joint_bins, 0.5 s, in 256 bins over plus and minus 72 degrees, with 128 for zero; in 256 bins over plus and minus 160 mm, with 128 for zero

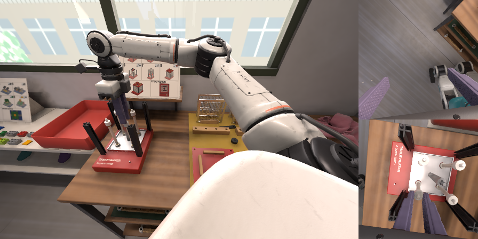R joints 112 34 -102 75 107 -92 2, 552 -215 219, 4 3 -100, 61 -79 0, 19. L joints 155 52 -122 91 128 -112 35, 379 330 394, 0 0 -100, 0 -100 0, 128. Torso joints 305. Base. Head -49 37. Camera 127 -66 509, 53 -60 -60, -75 -66 0

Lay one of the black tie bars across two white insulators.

136 123 131 117 133 116 124 37 128 128 128 128 128 128 128 255 129 128 128 128 128 128
